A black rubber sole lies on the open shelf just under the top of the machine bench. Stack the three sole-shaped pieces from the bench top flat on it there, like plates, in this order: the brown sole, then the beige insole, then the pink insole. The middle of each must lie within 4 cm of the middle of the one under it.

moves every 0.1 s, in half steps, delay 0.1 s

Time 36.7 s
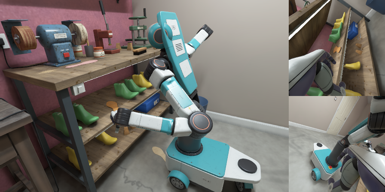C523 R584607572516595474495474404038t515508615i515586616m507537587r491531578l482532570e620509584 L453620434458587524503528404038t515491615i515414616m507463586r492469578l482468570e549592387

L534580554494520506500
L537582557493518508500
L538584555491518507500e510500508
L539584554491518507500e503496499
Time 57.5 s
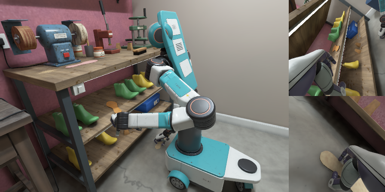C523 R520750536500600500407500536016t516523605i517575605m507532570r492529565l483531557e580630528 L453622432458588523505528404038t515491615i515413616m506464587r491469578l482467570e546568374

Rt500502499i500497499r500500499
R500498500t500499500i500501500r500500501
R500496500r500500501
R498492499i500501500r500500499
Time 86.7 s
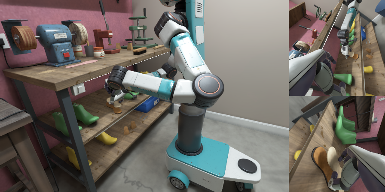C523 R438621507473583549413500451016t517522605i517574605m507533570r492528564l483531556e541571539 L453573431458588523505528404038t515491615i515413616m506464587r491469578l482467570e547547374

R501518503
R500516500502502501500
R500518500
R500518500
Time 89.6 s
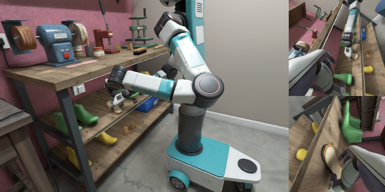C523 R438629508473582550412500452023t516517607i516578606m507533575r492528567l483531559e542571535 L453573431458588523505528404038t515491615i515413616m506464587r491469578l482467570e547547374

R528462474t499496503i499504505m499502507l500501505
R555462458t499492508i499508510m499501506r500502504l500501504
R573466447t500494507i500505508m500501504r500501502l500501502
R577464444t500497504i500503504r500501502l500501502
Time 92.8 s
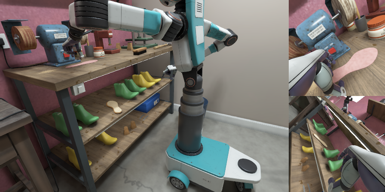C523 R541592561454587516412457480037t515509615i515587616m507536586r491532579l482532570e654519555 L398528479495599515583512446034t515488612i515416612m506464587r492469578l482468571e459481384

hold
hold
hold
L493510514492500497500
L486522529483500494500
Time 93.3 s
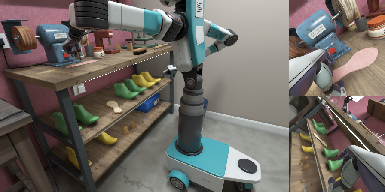C523 R541592561454587517412458481037t515509615i515587616m507536586r491532579l482532570e654519554 L398528478495599515583512446034t515488612i515416612m506464587r492469578l482468571e459481384

L488526528479500493500
L495522515480498495500
L498524506
L499526502496500499500
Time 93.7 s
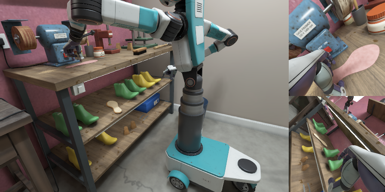C523 R541592561454587517412458481037t515509615i515587616m507536586r491532579l482532570e654519554 L396534483500600501584501446034t515488612i515416612m506464587r492469578l482468571e453476395

R500498500 L500522500
L500516500
L500514500
L501510498t500499497i500502497
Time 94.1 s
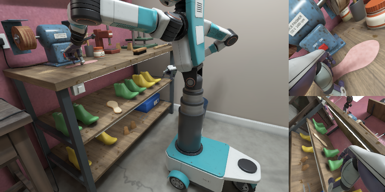C523 R541592561454587517411458481037t515509615i515587616m507536586r491532579l482532570e654519554 L396538483500600500584500446034t515488612i515416612m506464587r492469578l482468571e452476396

L501510498t501494495i501505493
L500512500i501505494
L500508500t501495497i501505496
Lt501495498i501505499
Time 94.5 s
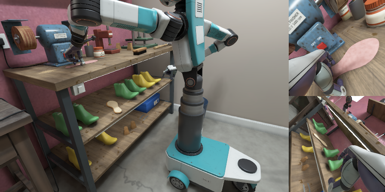C523 R541592561454587517412458481037t515509615i515587616m507536586r491532579l482532570e654519555 L396540483500600500584500446028t516485608i516420607m506464587r492469578l482468571e452477397

Lt501496498
Lt501496498i501505500
Lt501496499i499500500
Li499499500
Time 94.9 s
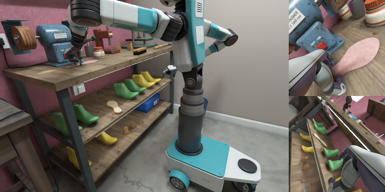C523 R541592561454587517412458481037t515509615i515587616m507536586r491532579l482532570e654519555 L396541483500600500584500446019t517478605i517425605m506464587r492469578l482468571e452477397

Li500503499m500500499r500500499l501500500
L501498498t500494499i501507498m500501496r500501496l501501497
L503496497t500492498i501510497m500502496l502501496
L509496493m500502496r500501496
L514494490m500502496r500501496l502500496
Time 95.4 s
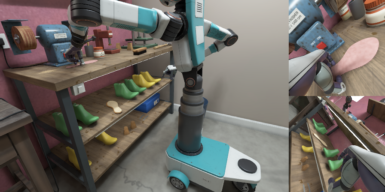C523 R541592561454587517411458481037t515509615i515587616m507536586r491532579l482532570e654519555 L396541483500600500584500446017t517477605i517426605m506465583r492470576l482468568e452477396

L522496486m500501496r500501496l501501496
L527498482m500501496r500501496l501501496
L531498477m500501496r500501496l501501496
L532498475m500501496r500501496l501500496
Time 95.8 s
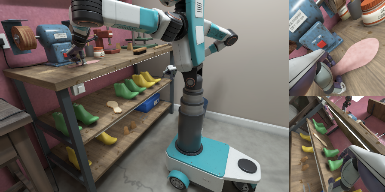C523 R541592561454587517411458481037t515509615i515587616m507536586r491532579l482532570e654519555 L401540480500600500584500446016t517477605i517426605m506467579r492471572l483469563e455478392

L526500479m500501496r500501496
L520500486m500501496r500501496l500500498
L511500493
Lm500500497r500500497l500499499
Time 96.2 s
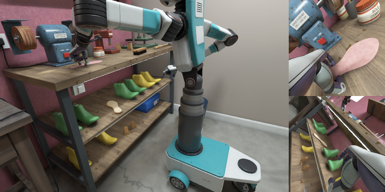C523 R541592561454587517411458481037t515509615i515587616m507536586r491532579l482532570e654519555 L406540475500600500584500446015t517477605i517426605m507468574r492472567l484470559e458481386

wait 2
L500498500t501487495i502514495r499499498
L500496500t501483493i503517493
L500494500
L501492498t501483493i503518492r500500498
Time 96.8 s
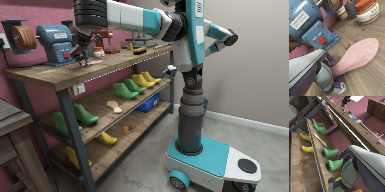C523 R541592561454587517411458481037t515509615i515587616m507536586r491532579l482532570e654519555 L407540475500600500584500446015t517477605i517426605m507468571r492471565l483469557e459481386

L503488499i503519492m500499499
L503486499
L503482497
L506478496
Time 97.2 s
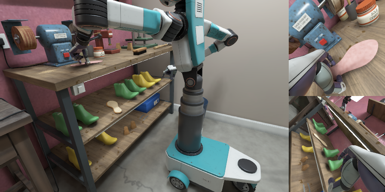C523 R541592561454587517411458481037t515509615i515587616m507536586r491532579l482532570e654519555 L407538475500600500584500446015t518477605i517426605m507467570r492471564l483469557e459480385

L509472493
L510470491500498500500
L511468491500496500500e508506488
L514466490500496500500
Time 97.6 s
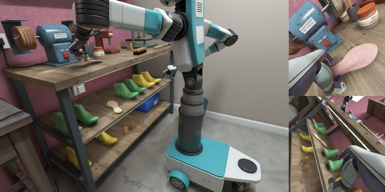C523 R541592561454587517412458481037t515509615i515587616m507536586r491532579l482532570e654519555 L408532473500600500584500447015t518477605i517426605m507467570r492471564l483469557e461480383

L514470490500496500500
L511474491500496500500
L508486494
L504496495
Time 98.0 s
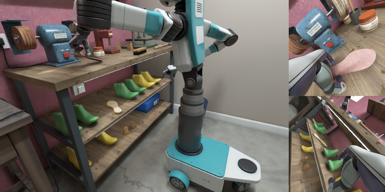C523 R541592561454587517411458481037t515509615i515587616m507536586r491532579l482532570e654519554 L411526471500600500586500449015t518477605i517426605m507467570r492471564l483469557e462481381

hold
hold
L501488496505498498500
L505476493510498497500
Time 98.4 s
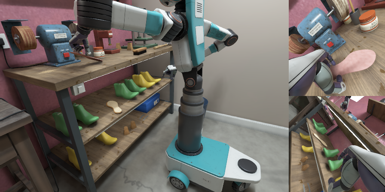C523 R541592561454587517411458481037t515509615i515587616m507536586r491532579l482532570e654519554 L412525471500600500586500449015t518477605i517426605m507467570r492471564l483469557e463481381

L511466487514498496500
L514464484517496493500
L515466480519496494500
L518470479519496494500
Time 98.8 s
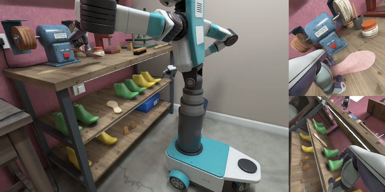C523 R541592561454587517412458481037t515509615i515587616m507536586r491532579l482532570e654519555 L414519469503599510587502452015t518477605i517426605m507467570r492471564l483469557e466485376

L523474476518496491500
L524478474517496493500
L521486476515496494500
L517492482512498496500
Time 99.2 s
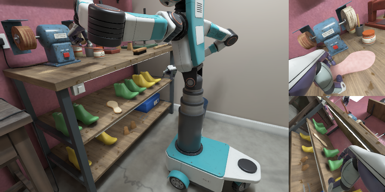C523 R541592561454587517412458481037t515509615i515587616m507536586r491532579l482532570e654519555 L418513465507597523589504454015t518477605i517426605m507467570r492471564l483469557e472493370

L510496491
L503498497503500499500
hold
hold
